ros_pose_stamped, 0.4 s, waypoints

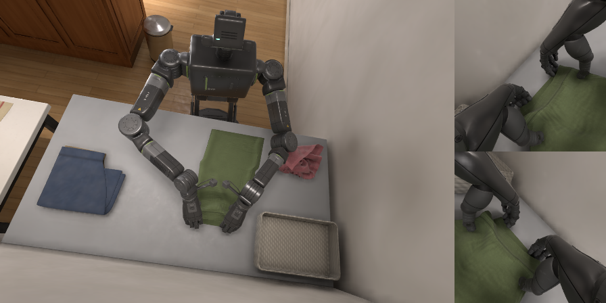R 664 -74 21, -2 8 -100, 98 19 -1, 55, tips 16 16 124, 21 83 126, 4 88 125, -13 84 122, -27 86 109. L 680 55 22, -4 -7 -100, -89 45 0, 68, tips 15 -5 124, 21 -89 125, 4 -88 126, -13 -89 122, -27 -91 109. Base. Camera 770 -68 1039, -37 11 -92, -1 99 12
right_pose: {position: {x: 0.6644, y: -0.0742, z: 0.0214}, orientation: {x: -0.636, y: -0.771, z: -0.023, w: 0.033}}
right_gripper: {position: 0.0547}
right_thumb: {thumb_x: 0.0158, thumb_y: 0.0158, thumb_z: 0.1244}
right_index: {index_x: 0.0208, index_y: 0.0830, index_z: 0.1256}
right_middle: {middle_x: 0.0037, middle_y: 0.0880, middle_z: 0.1252}
right_ring: {ring_x: -0.0125, ring_y: 0.0842, ring_z: 0.1217}
right_little: {little_x: -0.0270, little_y: 0.0860, little_z: 0.1090}
left_pose: {position: {x: 0.6797, y: 0.0550, z: 0.0225}, orientation: {x: 0.524, y: -0.851, z: 0.019, w: 0.036}}
left_gripper: {position: 0.0684}
left_thumb: {thumb_x: 0.0150, thumb_y: -0.0052, thumb_z: 0.1244}
left_index: {index_x: 0.0207, index_y: -0.0886, index_z: 0.1252}
left_middle: {middle_x: 0.0042, middle_y: -0.0885, middle_z: 0.1255}
left_ring: {ring_x: -0.0127, ring_y: -0.0887, ring_z: 0.1218}
left_little: {little_x: -0.0273, little_y: -0.0908, little_z: 0.1086}
base: {forward: 0.0000, left: 0.0000, turn_left: 0.000}

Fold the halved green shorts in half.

right_pose: {position: {x: 0.6699, y: -0.0764, z: 0.0209}, orientation: {x: -0.641, y: -0.767, z: -0.023, w: 0.034}}
right_gripper: {position: 0.0509}
right_thumb: {thumb_x: 0.0152, thumb_y: 0.0160, thumb_z: 0.1244}
right_index: {index_x: 0.0208, index_y: 0.0809, index_z: 0.1256}
right_middle: {middle_x: 0.0037, middle_y: 0.0840, middle_z: 0.1252}
right_ring: {ring_x: -0.0125, ring_y: 0.0783, ring_z: 0.1217}
right_little: {little_x: -0.0280, little_y: 0.0799, little_z: 0.1090}
left_pose: {position: {x: 0.6864, y: 0.0547, z: 0.0219}, orientation: {x: 0.530, y: -0.847, z: 0.019, w: 0.036}}
left_thumb: {thumb_x: 0.0151, thumb_y: -0.0053, thumb_z: 0.1244}
left_index: {index_x: 0.0207, index_y: -0.0886, index_z: 0.1253}
left_middle: {middle_x: 0.0043, middle_y: -0.0889, middle_z: 0.1254}
left_ring: {ring_x: -0.0129, ring_y: -0.0886, ring_z: 0.1221}
left_little: {little_x: -0.0271, little_y: -0.0910, little_z: 0.1086}
base: {forward: 0.0001, left: -0.0001, turn_left: 0.000}
